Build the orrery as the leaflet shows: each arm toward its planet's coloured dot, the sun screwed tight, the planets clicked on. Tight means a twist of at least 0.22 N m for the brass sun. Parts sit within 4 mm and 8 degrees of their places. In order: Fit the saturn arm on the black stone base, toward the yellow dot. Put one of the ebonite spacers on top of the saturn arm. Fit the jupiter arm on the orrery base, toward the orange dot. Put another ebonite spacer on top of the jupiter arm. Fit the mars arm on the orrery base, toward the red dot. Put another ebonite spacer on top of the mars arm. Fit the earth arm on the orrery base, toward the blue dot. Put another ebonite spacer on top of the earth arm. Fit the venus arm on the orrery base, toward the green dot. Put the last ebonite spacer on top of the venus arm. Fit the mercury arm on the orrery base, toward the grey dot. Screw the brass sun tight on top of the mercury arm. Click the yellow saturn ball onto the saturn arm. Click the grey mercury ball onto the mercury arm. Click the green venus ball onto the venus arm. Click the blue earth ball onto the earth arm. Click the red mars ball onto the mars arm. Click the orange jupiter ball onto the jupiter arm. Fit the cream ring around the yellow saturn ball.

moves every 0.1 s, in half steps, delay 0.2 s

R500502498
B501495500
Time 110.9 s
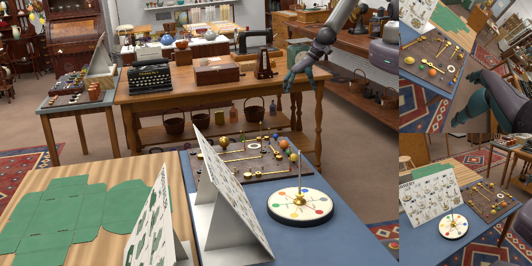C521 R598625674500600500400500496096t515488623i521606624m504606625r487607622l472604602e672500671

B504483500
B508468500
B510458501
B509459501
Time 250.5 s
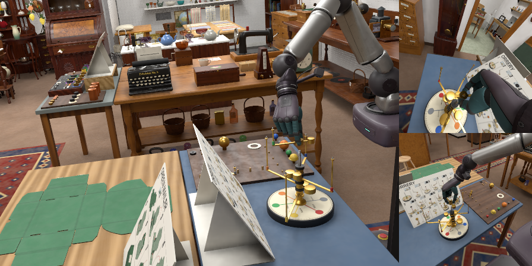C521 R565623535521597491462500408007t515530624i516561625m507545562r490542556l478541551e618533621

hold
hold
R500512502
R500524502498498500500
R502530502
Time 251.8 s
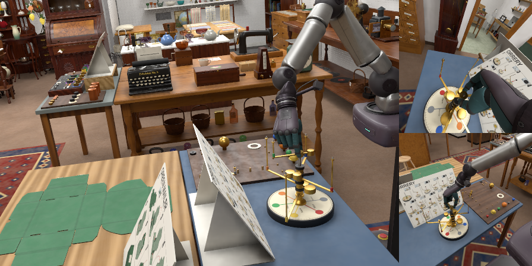C521 R565636535521597490463499407007t515530624i516561625m507545562r490542556l478541551e610538622

hold
hold
hold
hold
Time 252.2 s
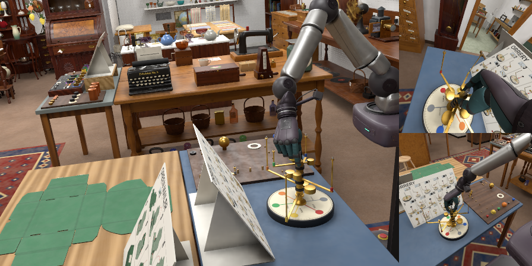C521 R565641535521597490463499407007t515530624i516561625m507545562r490542556l478541551e607541622

Rt501506499i501494499
Rt501500500i500499500
Rt500498500i500502500
Rt500496500i500504500
Rt500490500i500512500m500500502r500499502l500499501
Rm500499507r501497503l501497503
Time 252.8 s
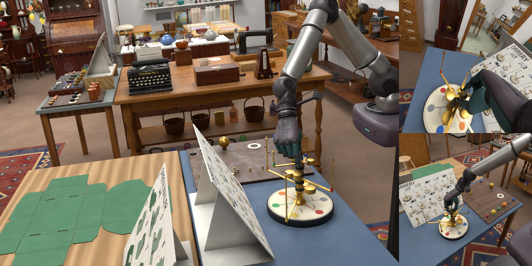C521 R565641535521597490463499407011t515528624i516563626m507545562r490542556l478541551e607541622

Rt499495500i499507500m500499509r500499506l501498505
Rm500499507
Rm500500505r500500503
Rr500500502l500500502
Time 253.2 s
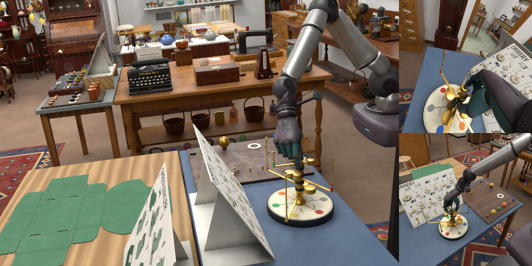C521 R565641535521597490463499407023t515520624i515573626m507544570r490540561l479539555e607541622

R502486502m499500502r500500502
R502462502r500500502l500500502
R495436510500502500500m500500501r500500502
R484418527500506500500r500500502l501500502
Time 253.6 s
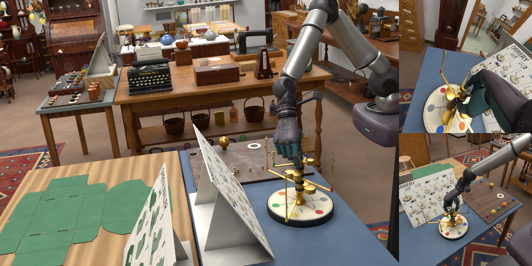C521 R565641535521597490463499407023t515520624i515573626m506543573r490540564l478539557e608540622

R466426554500516500500
R444450584500524500500
R429476605500532500500
R420492618500534500500
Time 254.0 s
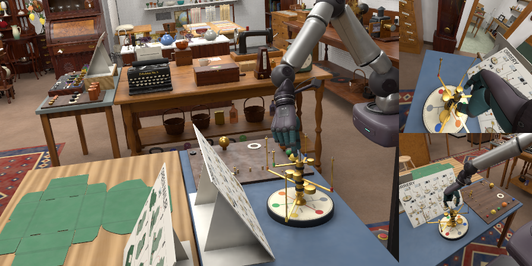C521 R562629540521597489459499409023t515520624i515573626m507543574r490540566l479539559e615535624

R418498622500536500500
R418500622500536500500
R418504624500536500500e506502524
R420506624500536500500e499506520
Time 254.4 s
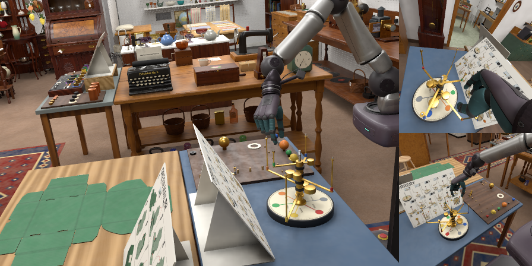C521 R549627557518597486443499418023t515520624i515573626m507543574r490540566l479539559e618534630

R418510624502536500500e495508520
R418514622502538500500
R418520620502538500500
R420526620500536500500
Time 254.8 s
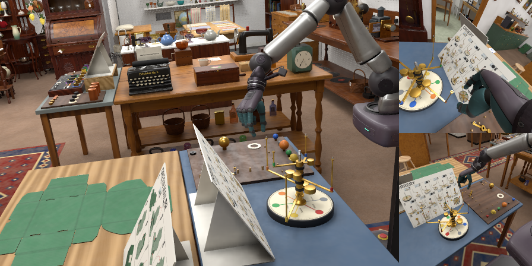C521 R536628576516597483428499431023t515520624i515573626m507543574r490540566l479539559e617536634

R422530620500536502500
R422536618500536502500
R422542618502536502500
R422548614502536500500
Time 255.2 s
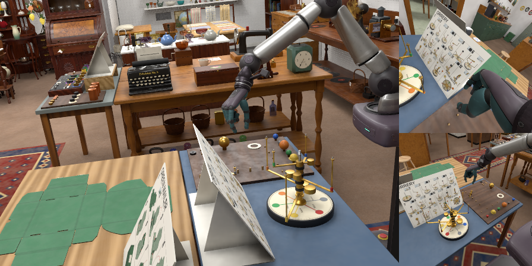C521 R523632594512597480416499446023t515520624i515573626m507543574r490540566l479539559e613540638

R424554614502534500500
R425560611500534500500
R427564609500532502500
R429568607502532502500
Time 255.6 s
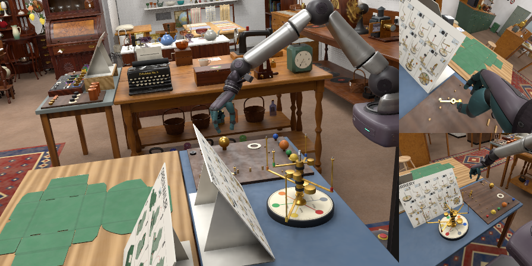C521 R510639612509597479407500463023t515520624i515573626m507543574r490540566l479539559e606547642

R429570607502532502500
R429572605502534500500
R429572605500534500500
R429572605500532500500
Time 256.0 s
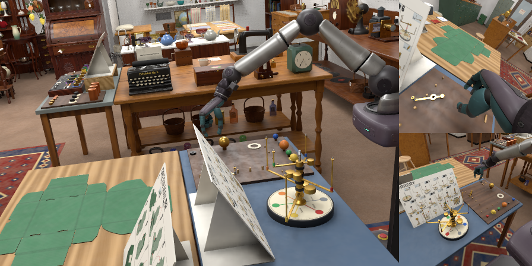C521 R497651631504597477402500482023t515520624i515573626m507543574r490540566l479539559e598558645

R429570605502532502500
R431570603502532502500
R440564588502528502500
R454558565500522500500
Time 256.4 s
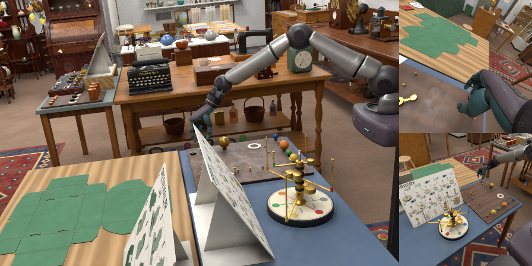C521 R486661645501597477400501497023t515520624i515573626m507543574r490540566l479539559e589572647

R473544540
hold
hold
R500504502502502502500
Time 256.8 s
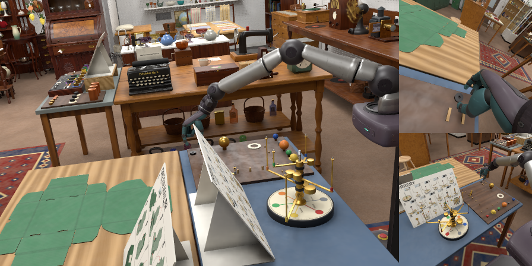C521 R479669656499597477400501509023t515520624i515573626m507543574r490540566l479539559e585583648

hold
hold
hold
R502516496
